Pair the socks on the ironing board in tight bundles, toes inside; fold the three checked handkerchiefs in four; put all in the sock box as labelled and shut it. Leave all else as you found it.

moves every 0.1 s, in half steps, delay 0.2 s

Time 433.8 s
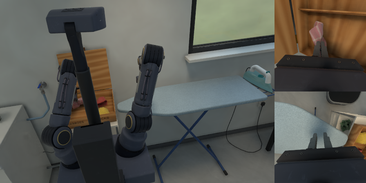C532 R500679528500600500407500464020e509585458 L368706553491589545516546413002e403602475

L502526476498498498500
L502526478
L503526482498500498500
L503528482496500500500
L503526484
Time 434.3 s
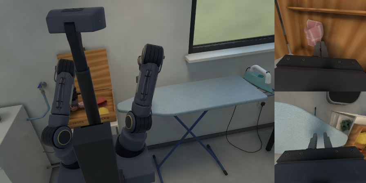C532 R500679528500600500407500464020e509585458 L369713547491589544516545412002e399602476

L501514492
L500504496500500498500
hold
hold
hold
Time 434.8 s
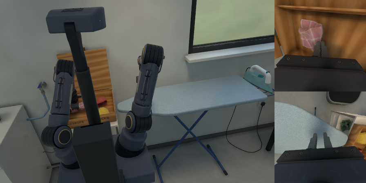C532 R500679528500600500407500464020e509585458 L369717546491590543517544412002e398603477

hold
L499508492
L501516484498502500500
L503518482
L501516486
L501512488
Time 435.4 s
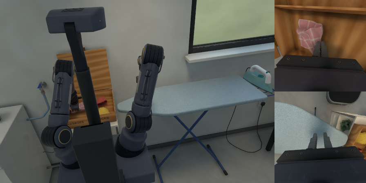C532 R500679528500600500407500464020e509585458 L370720543492590542516543411002e395603478

L501508490498500500516
hold
L500500496
hold
hold
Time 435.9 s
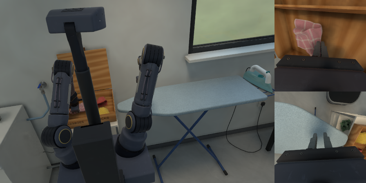C532 R500679528500600500407500464020e509585458 L370722542492591542516542411003e394604478

hold
L500498498
hold
hold
hold
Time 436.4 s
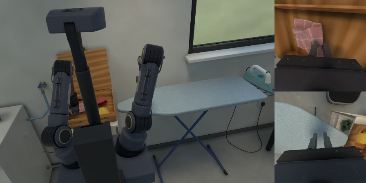C532 R500679528500600500407500464020e509585458 L370722542492591541516542411018e394604478

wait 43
L500498496
hold
L500498496
L500498496
L501494490498500498500
L503490484496500498500
L504484478496500498500
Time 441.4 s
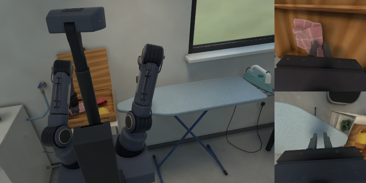C532 R500679528500600500407500464020e509585458 L370722541492591541516542411018e394603478

L504478474496500498500
L502474476496500500500
L503474482494500500500
L501472492490500499500
L500468500486500497500
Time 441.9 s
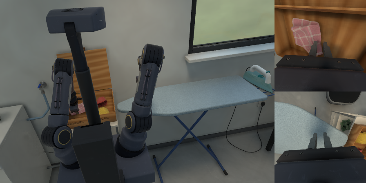C532 R500679528500600500407500464020e509585458 L371717536493592538516538409018e400599472

L498464506484500495500e544514503
L497460512484500495500
L495456518484500497500
L494452521484500497500
L492448527484500497500
